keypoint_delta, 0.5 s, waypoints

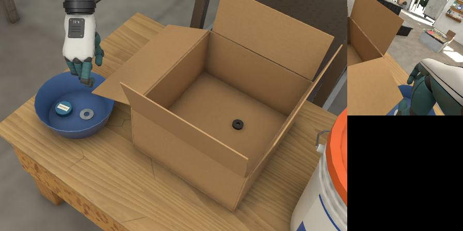R -138 675 609, 15 99 -3, -14 0 -99, 25, tips 16 19 107, 16 75 107, 6 44 74, -10 40 66. Camera 1197, 4 80 60, 100 -5 0

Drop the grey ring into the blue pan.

R663470478468501521518501518t500499500i500500500m500500500r500500500
